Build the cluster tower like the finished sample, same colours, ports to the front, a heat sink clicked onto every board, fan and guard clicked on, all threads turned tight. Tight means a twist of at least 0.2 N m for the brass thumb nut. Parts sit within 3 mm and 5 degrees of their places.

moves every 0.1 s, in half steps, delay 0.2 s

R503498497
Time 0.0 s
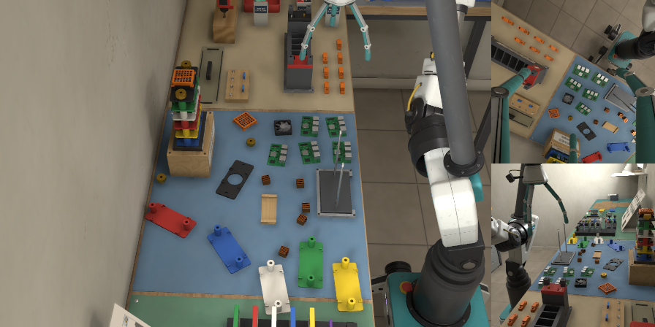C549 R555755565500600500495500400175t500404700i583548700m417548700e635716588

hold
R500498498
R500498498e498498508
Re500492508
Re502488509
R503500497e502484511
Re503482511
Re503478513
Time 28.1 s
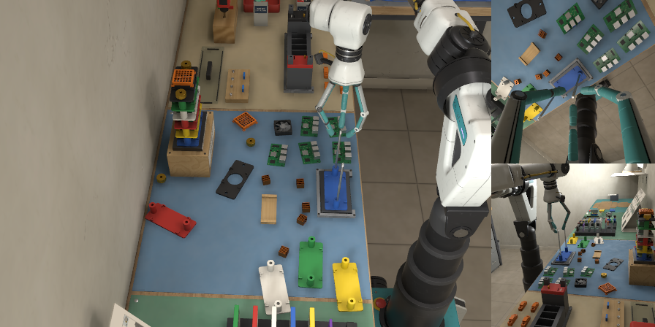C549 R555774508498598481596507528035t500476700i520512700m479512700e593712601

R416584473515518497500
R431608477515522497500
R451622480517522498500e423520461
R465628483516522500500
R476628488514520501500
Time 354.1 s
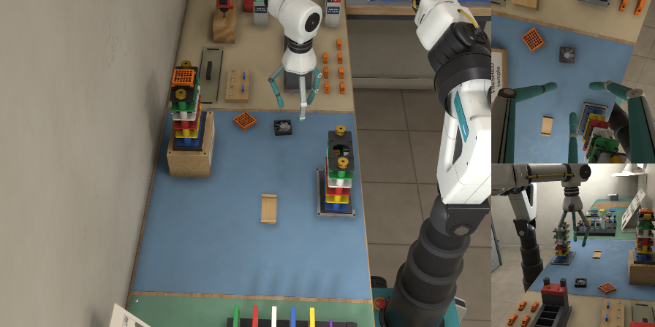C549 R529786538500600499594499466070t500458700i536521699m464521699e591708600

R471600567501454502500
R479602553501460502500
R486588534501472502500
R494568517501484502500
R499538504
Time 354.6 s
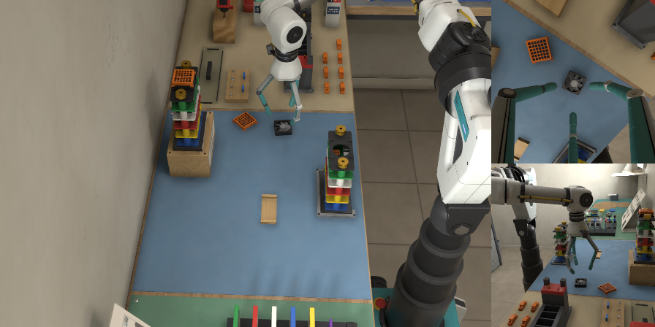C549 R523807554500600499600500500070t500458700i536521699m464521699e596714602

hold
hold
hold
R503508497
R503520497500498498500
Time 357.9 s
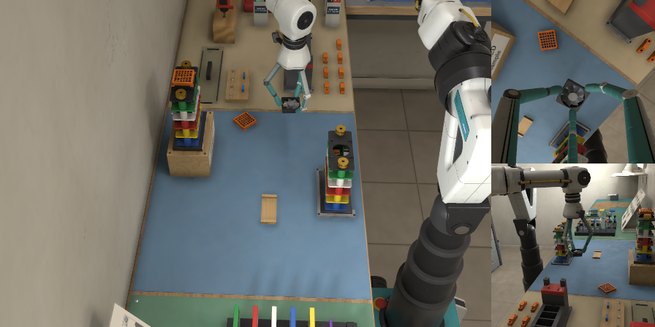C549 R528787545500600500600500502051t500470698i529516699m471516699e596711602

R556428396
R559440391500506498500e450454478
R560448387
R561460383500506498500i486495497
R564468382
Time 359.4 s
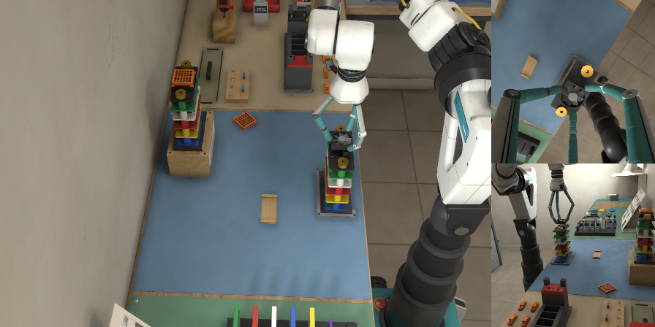C549 R554769494501600501600499495051t500470698i529516699m471516699e561686580

hold
R501498496
hold
Ri485496497m514495497
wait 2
R502512499
R502522499502500499500
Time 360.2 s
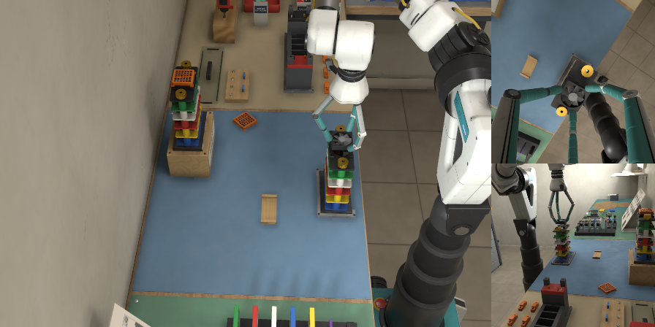C549 R554769494501600501600499495051t500470698i529516699m471516699e561686580

R504528499
R504524499
R503520497
R503516497
hold
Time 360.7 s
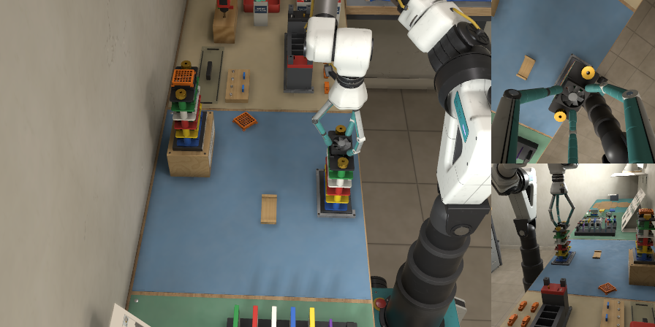C549 R554773494502600502600499495051t500471698i529516699m471516699e559688580

hold
R502500499
hold
Rm515496497
Rt500504500i489496498m511497498
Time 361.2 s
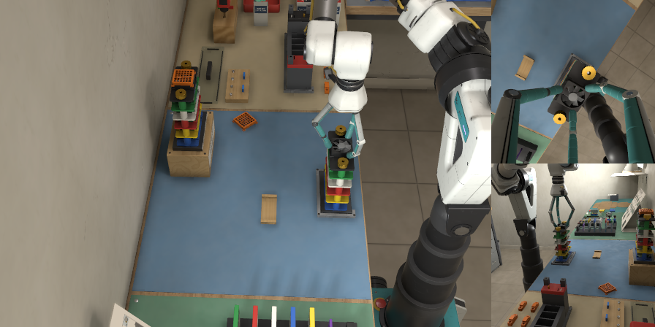C549 R554775494502600502600499495051t500471698i529516699m471516699e558689579

Rt500501500i496499499m504499499
Rt500499500i501500500m499500500
Rt500499500i501501500m499501500
Rt500498500i501501500m499501500
Rt500497500i502501500m498501500
Rt500497500i503502500m497502501
Rt500498500i502501500m496502501
Rt500497500i501501500m499501500
Rt500497501
Rt500497501m501500500
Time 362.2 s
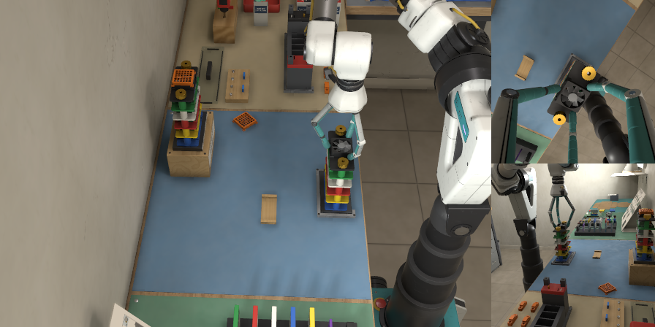C549 R554775494502600502600499495061t500466698i533518699m466519699e558689580

hold
Rt500499500
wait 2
R502478499
R497458503500502500500t500497500i503502500m498502500
R477448525500508500500t500496500m497502500
R455456551500514500500t500497500e566512551
R432482576500520500500e576532561
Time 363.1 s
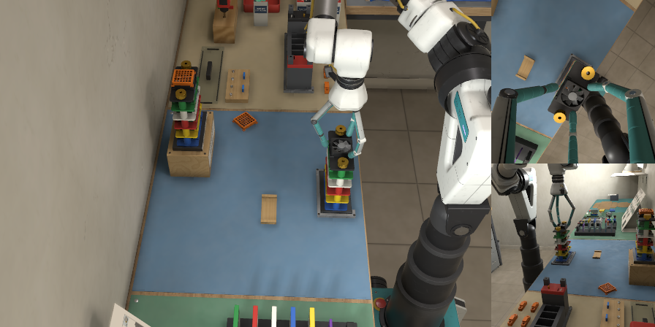C549 R554773494501600502600499495065t500461699i534519699m466519699e559688580

R423510590500524500500e574544559
R420534594502528500500
R418546593501530502500
R421552590501532502500
R421554590501536502500
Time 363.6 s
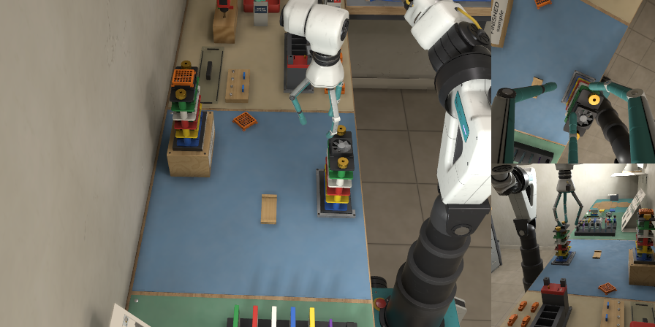C549 R543769508502600501598498483070t500458699i536520699m464521699e573694591

R423558588501538502500
R423560588501540502500
R424562586501538502500
R424564586501538502500e512524509
R426566585501536502500e505520505
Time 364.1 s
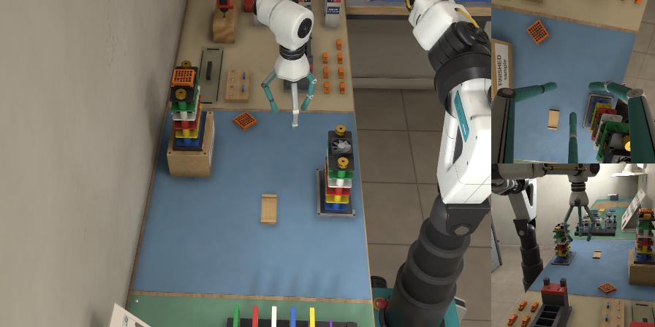C549 R524782529502600500590498456070t500458699i536520699m464521699e580703596

R426568583501536504500e500516502
R427570581501534504500e488518497
R429574582501530502500e479520493
R432574578500526502500e475526492
R437574571500524502500
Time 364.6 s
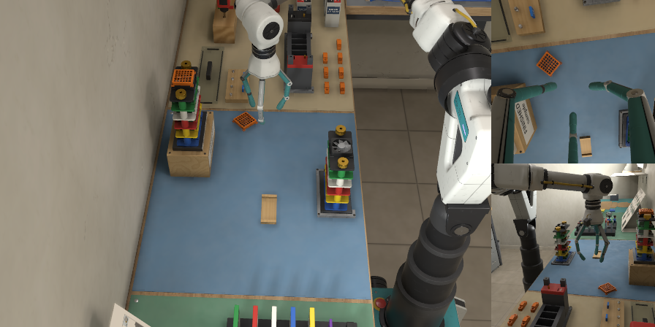C549 R508797548501600500574499433070t500458699i536520699m464521699e579707596

R452564554
R469552536501510502500
R486532517
hold
hold
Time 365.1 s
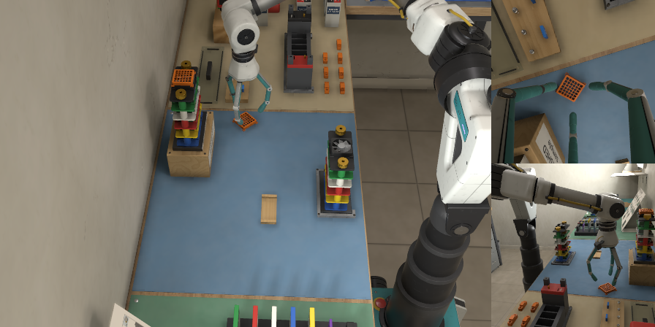C549 R495812563501600499563499423070t500458699i536520699m464521699e574712594

hold
hold
hold
R503508497
R503520497
R505530497
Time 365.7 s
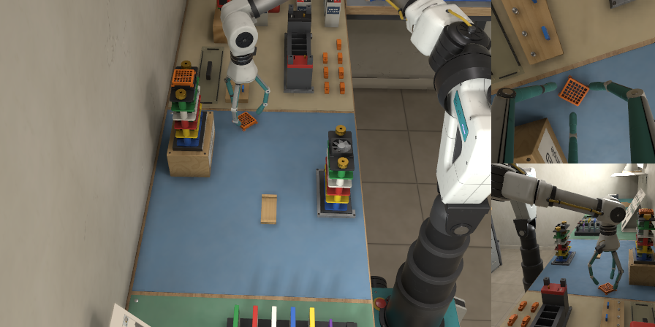C549 R494814564501600500563500422070t500458699i536520699m464521699e573712594

R505530497501500502500
R505520497
hold
R502500499
hold
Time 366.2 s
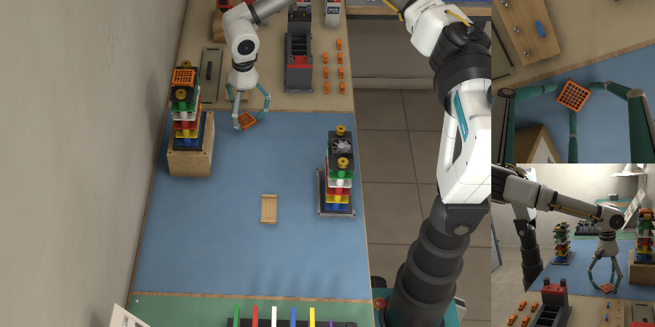C549 R495820563500600500563500422070t500458699i536520699m464521699e572714594

Rt500505500i496497500m505497500
Rt500511500i491495500m510495500
Rt500512500i490494500m510494500
Rt500506500i495498500m504497500
Rt500500499i495499499m505498499
Rt500504498i490495497m511495497
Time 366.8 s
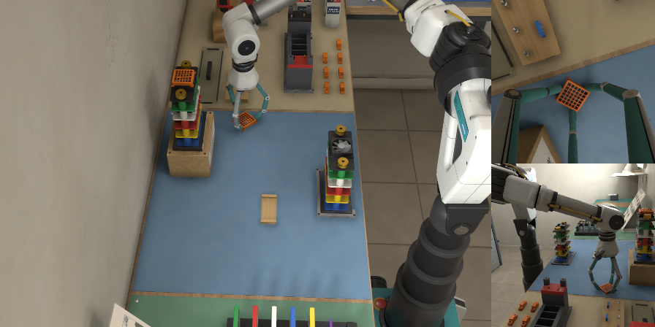C549 R495820564500600500563501422053t500469699i530516700m470516700e572714594

Rt500507497i487493496m514493496
Rt500507499i487494497m514494497
Rm513495497
Rt500506499
Ri487495497
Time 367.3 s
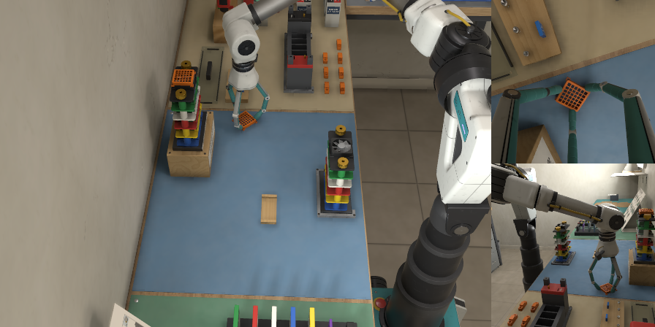C549 R495820564500600500563501422051t500470698i529515699m471515699e572714594

hold
hold
R506478493
R512456486500498500500
R529432466500492500500
R546418445500484500500
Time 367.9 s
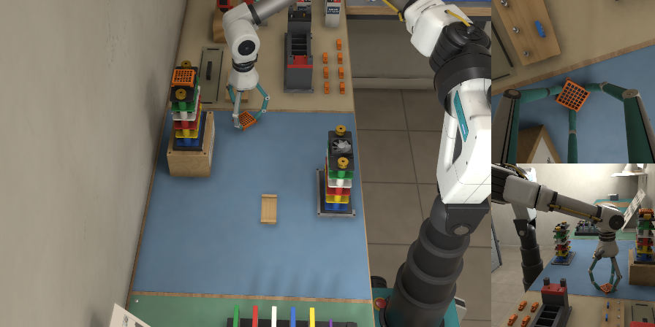C549 R495820564500600500563500422051t500470698i529515699m471515699e573714594

R563412429500478500500e532474512
R568410422500476500500e532476512
R574414417500472498500e530476511
R574416415500470498500e523480508
R576420414499466498500e517480504
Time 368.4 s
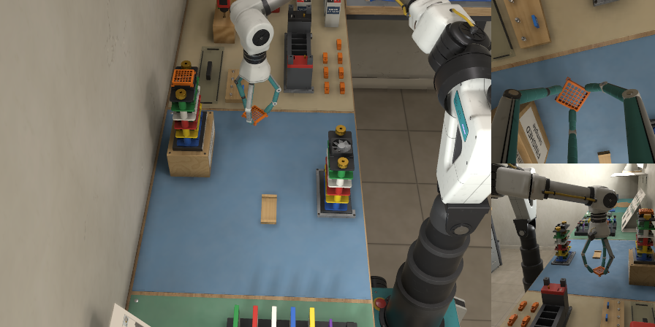C549 R504804553499600500571501429051t500470698i529515699m471515699e579709596

R576420414499464498500
R578422414499462498500i486496497m514496497
R577424412500462498500
R577426410500462498500
R577428410500462498500
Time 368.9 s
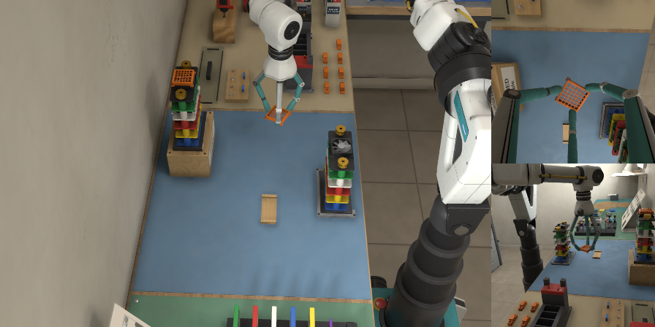C549 R519787535499600500586501449051t500470698i529515699m471515699e582704597

R580430408500464498500
R582434407499466498500e474458479
R583438405499468498500
R585446405499470498500
R585462405500474498500
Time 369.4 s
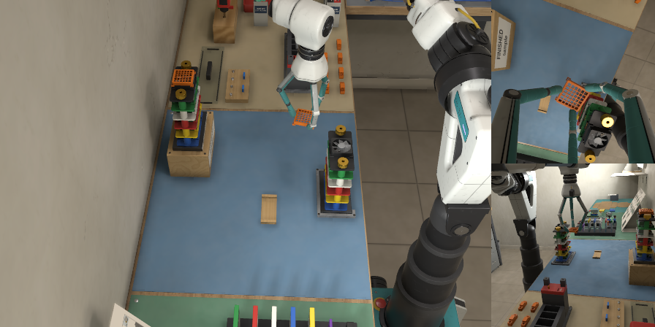C549 R536772516499600501597501474051t500470698i529516699m471516699e576697593

R580480408500476498500
R563504429e454472460
R540522452498490500500e471490475
R522524478
R510514492
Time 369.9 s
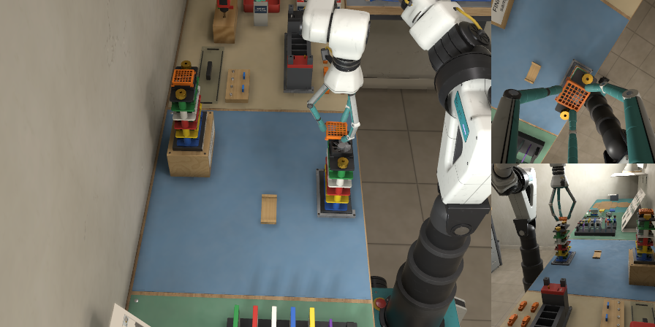C549 R552765497500600501600500493051t500470698i529516699m471516699e564686582

hold
hold
hold
R500508498500500498500
R500518498
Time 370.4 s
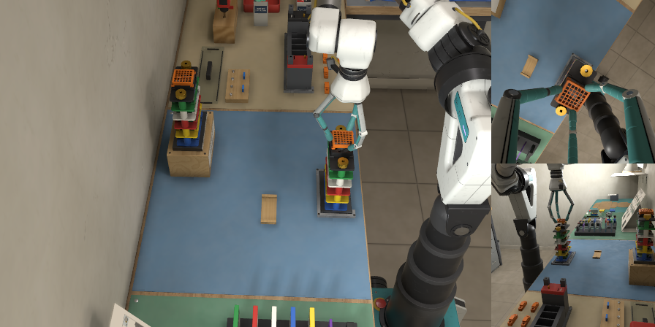C549 R555768494500600500600500495051t500470698i529516699m471516699e562686581

R500524498
R501522496
hold
hold
hold
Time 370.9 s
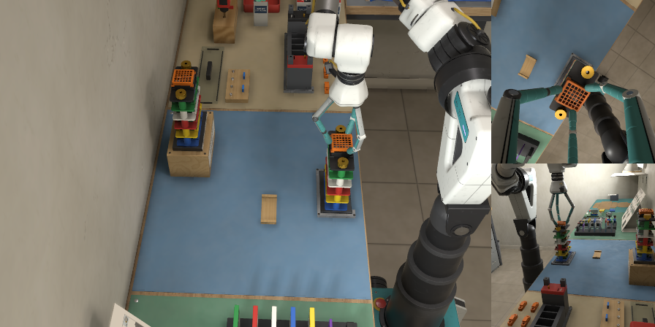C549 R554772494501600500600499495051t500470698i529516699m471516699e561688581

Rt500503500i489497498m511497498
Rt500501500i496499499m504499499
Rt500499500i501500500m499500500
Rt500499500i501501500m499501500
Rt500498500i501501500m499501500
Rt500498500i502501500m498501500
Rt500498500i502501500m498501500
Rt500497500i501501500m499501500
Rt500497500i500501500
Rt500497501
Rm500501500
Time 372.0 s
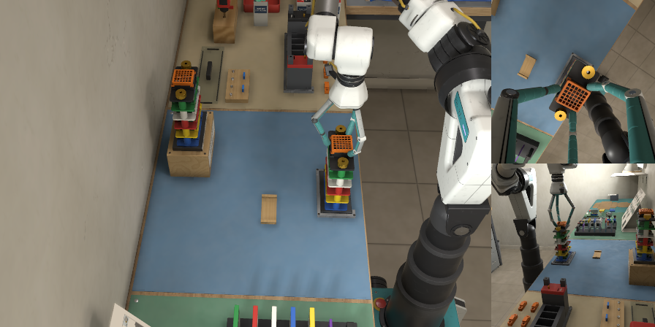C549 R554773494501600500600499495059t500466698i533518699m468518699e560688581

Rt500499501i500501501
hold
hold
R502492499
R502484499
R502478499
R502478499501500502500
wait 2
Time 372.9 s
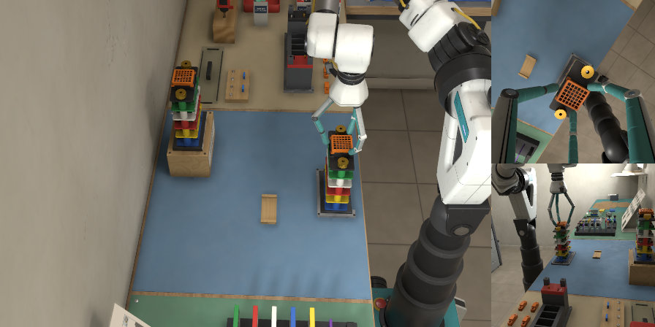C549 R554771494501600500600499495061t500463700i533519700m468518699e561687581

R502496499500500500500
Rt500503500i497498500m502499501
Rt500509500i492496500m507496501
Rt500512500i489494500m510494500
R501498496t500511500i489494500m511494500
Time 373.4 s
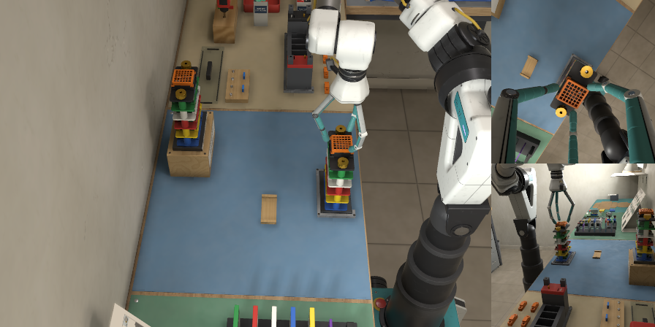C549 R554769494500600500600500495060t500464700i532518700m469518699e561686581

Rt500505499i494496498m507496498
Rt500502500i499499500m501499500
R503500497t500503499i497498499m503498499
R503506497t500509498i489494497m510494497
R503512497t500502500i498499500m502499500
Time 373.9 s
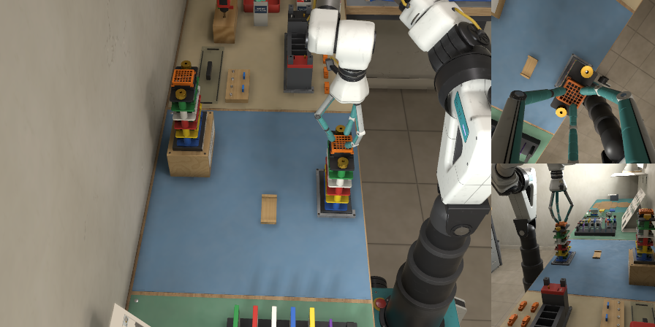C549 R554769494500600500600500495031t500477699i519511699m481511699e561686581

R503518497t500497502i504502502m497502502
R502520499t500495501m494503502
R502524499t500495501m495503502
R502530499t500495501i506504502m494504502
R500534498t500494502i507504502m493504502
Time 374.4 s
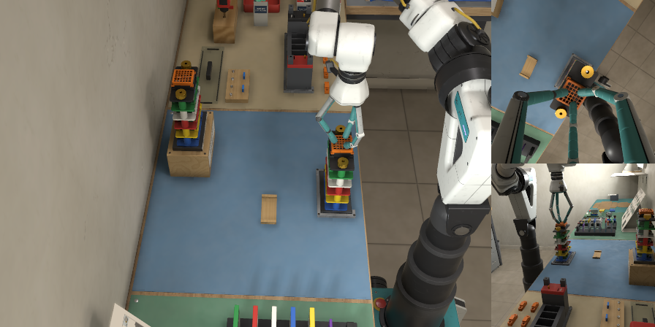C549 R554771494500600500600500495020t500483698i514508698m486508698e561687581

R500540498i507504503m492504503e498516508
Ri505503503m494503503
Rt500500501i498498501m502498501
Rt500506499i490494498m509494498
Rt500512497i483490495m516490495
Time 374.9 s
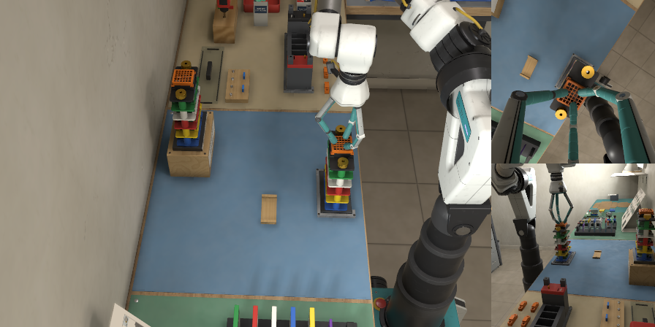C549 R554771494499600500600501494021t500483697i515509696m486509696e561687581

hold
R509532498t500508500i492495498m508495498
R513514499t500501502i501500501m499501501
R513494499t500490505i513508505m487508505
R511470498t500482506i522514506m479514506
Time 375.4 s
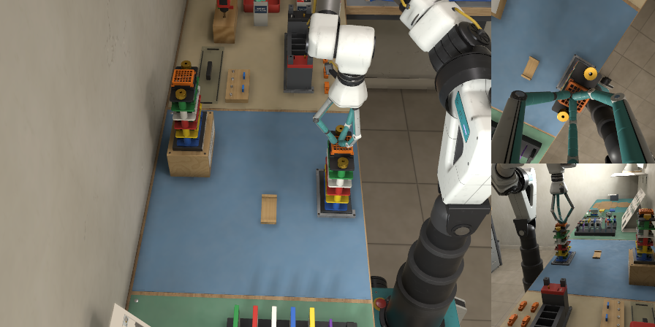C549 R553772494498600500600502494002t500488693i504502693m496502693e561687581

R509444498t500482505i522513505m479513505
R503424497t500488502i513508502m487508502
R503416497t500497500i503502501m496502501e530472511
R503426497t500501499e529472509
R503440497i499499500m501499500
